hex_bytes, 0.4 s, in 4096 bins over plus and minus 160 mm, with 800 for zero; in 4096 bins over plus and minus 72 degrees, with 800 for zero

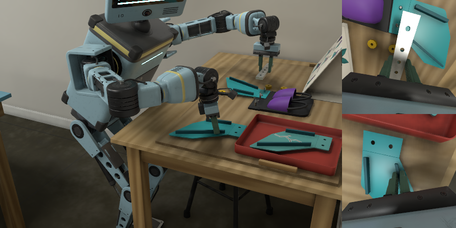R 146 663 1204, 21 98 -1, -4 0 -100, 7. L 419 598 1652, 1 100 -1, -89 1 46, 32. Base. Camera 703, -1 44 90, 100 3 0

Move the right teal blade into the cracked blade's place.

88F79E634800800800FFF800800800800800800FFF800800800
